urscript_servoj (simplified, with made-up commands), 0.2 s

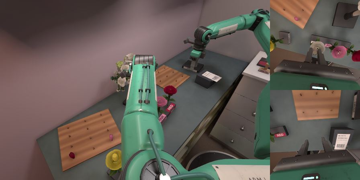R joints 123 61 -117 120 -76 84 -120, 482 -303 196, 1 0 -100, -10 -100 0, 47. L joints 111 41 -102 103 105 -88 56, 569 185 224, 1 0 -100, -8 -100 0, 18. Torso joints 510. Base. Camera 349 553 687, 44 -62 -65, -83 -56 -3
right: servoj([2.1516, 1.0695, -2.0473, 2.1025, -1.3236, 1.4687, -2.0899])
right: rq_move(146)
left: servoj([1.9334, 0.7179, -1.7758, 1.8060, 1.8332, -1.5414, 0.9804])
left: rq_move(213)
set_torso([0.510])
set_base([0.000, 0.000, 0.0000])

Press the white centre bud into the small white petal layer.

left: servoj([1.9145, 0.7075, -1.7708, 1.8477, 1.8231, -1.5149, 1.0132])
left: rq_move(221)
set_base([0.000, 0.000, -0.0002])
